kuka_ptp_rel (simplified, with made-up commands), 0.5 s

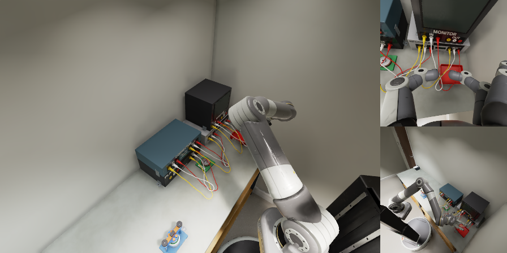R joints 48 56 -66 105 84 86 -61, 157 -680 252, 50 -52 -69, -57 -80 18, 20, tips 0 -23 158, 30 124 157, 0 21 160, -30 124 157. Torso joints 822. Base. Camera 379 271 1017, 10 -74 -67, -99 -13 -1

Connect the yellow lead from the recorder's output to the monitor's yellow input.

PTP_REL {A1 0.17, A2 -0.08, A3 0.00, A4 -0.08, A5 -0.19, A6 0.09, A7 -0.02}
GRIP(20.3)
SET_index({index_x 0.0, index_y 0.8, index_z -1.1})
SET_ring({ring_x 0.0, ring_y 0.8, ring_z -1.1})
